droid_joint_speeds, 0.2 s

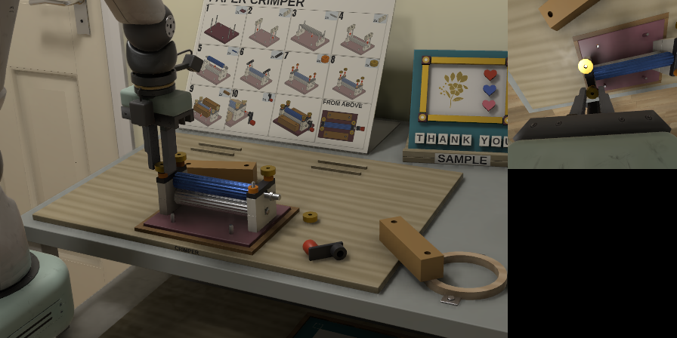R joints 77 17 68 134 -23 42 -165, 369 -86 112, 0 1 -100, -12 -99 -1, 22. Torso joints 469. Camera -659 -831 611, 81 45 -38, 47 -88 -5

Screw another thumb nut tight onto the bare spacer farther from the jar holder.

[-0.13, -0.08, -0.15, 0.00, 0.13, -0.04, 0.47, 0.84, 0.000]
